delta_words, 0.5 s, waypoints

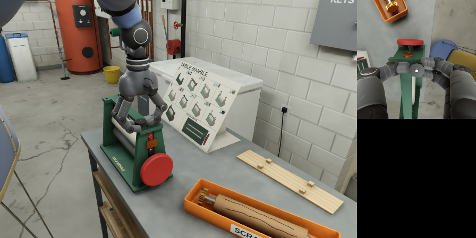R -103 361 655, 0 100 0, -84 0 -54, 22, tips 0 -25 158, 15 18 160, -15 20 161. Camera 581, 1 45 89, 100 -2 0

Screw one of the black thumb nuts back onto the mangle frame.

R right 2 up 1 away 1 cw 57 close 15t500511495i500488495m500485493
